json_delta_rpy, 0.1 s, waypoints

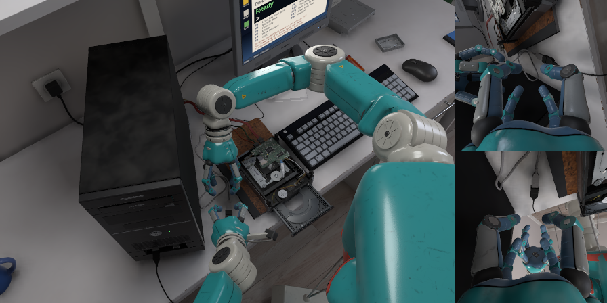R 400 -262 126, -10 55 -83, -82 43 38, 50, tips 0 -31 123, 32 0 123, 0 32 123, -32 0 123. L 376 -195 100, 19 -73 -66, -80 27 -54, 44, tips 0 29 123, 29 0 123, 0 -29 123, -28 0 123. Camera 269 138 937, 14 -52 -84, -99 -16 -7

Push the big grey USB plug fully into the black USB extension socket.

{"right": {"position": {"x": 0.0, "y": 0.3, "z": -0.3}, "rotation": {"roll": -0.5, "pitch": 0.3, "yaw": 0.1}, "grip": 0.40, "thumb": {"thumb_x": 0.0, "thumb_y": -0.2, "thumb_z": -0.2}, "index": {"index_x": -0.4, "index_y": 0.0, "index_z": -0.1}, "middle": {"middle_x": 0.0, "middle_y": -0.4, "middle_z": -0.1}, "ring": {"ring_x": 0.3, "ring_y": 0.0, "ring_z": -0.1}}, "left": {"position": {"x": -2.1, "y": 12.9, "z": 24.6}, "rotation": {"roll": -0.1, "pitch": 0.1, "yaw": -0.2}, "thumb": {"thumb_x": 0.0, "thumb_y": -0.7, "thumb_z": -0.1}, "index": {"index_x": 0.1, "index_y": 0.0, "index_z": -0.1}, "middle": {"middle_x": 0.0, "middle_y": -0.1, "middle_z": -0.1}, "ring": {"ring_x": -0.7, "ring_y": 0.0, "ring_z": 0.0}}}
